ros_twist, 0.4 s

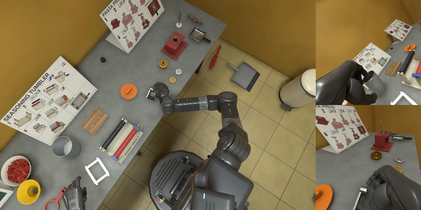R 510 -353 16, 63 13 -77, 21 -98 0, 21, tips 15 22 124, 15 72 126, 6 44 74, -10 40 66, -21 39 59. L 451 255 240, 38 -26 -89, -74 50 -46, 25, tips 15 -19 124, 15 -75 125, 6 -44 74, -10 -40 66, -21 -39 60. Base. Camera 213 5 1225, 17 -23 -96, -82 -58 -1

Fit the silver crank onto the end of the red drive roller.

right_twist: {linear: {x: 0.000, y: 0.001, z: 0.000}, angular: {x: 0.00, y: 0.00, z: 0.00}}
right_gripper: {position: 0.010}
right_thumb: {thumb_x: 0.000, thumb_y: 0.022, thumb_z: 0.000}
right_index: {index_x: 0.001, index_y: -0.025, index_z: 0.000}
right_middle: {middle_x: 0.000, middle_y: 0.000, middle_z: 0.000}
right_ring: {ring_x: 0.000, ring_y: 0.000, ring_z: 0.000}
right_little: {little_x: 0.000, little_y: 0.000, little_z: 0.000}
left_twist: {linear: {x: 0.000, y: 0.000, z: 0.000}, angular: {x: 0.00, y: 0.00, z: 0.00}}
left_gripper: {position: 0.025}
left_thumb: {thumb_x: 0.000, thumb_y: 0.000, thumb_z: 0.000}
left_index: {index_x: 0.000, index_y: 0.000, index_z: 0.000}
left_middle: {middle_x: 0.000, middle_y: 0.000, middle_z: 0.000}
left_ring: {ring_x: 0.000, ring_y: 0.000, ring_z: 0.000}
left_little: {little_x: 0.000, little_y: 0.000, little_z: 0.000}
cmd_vel: {linear: {x: 0.000, y: 0.000}, angular: {z: 0.000}}
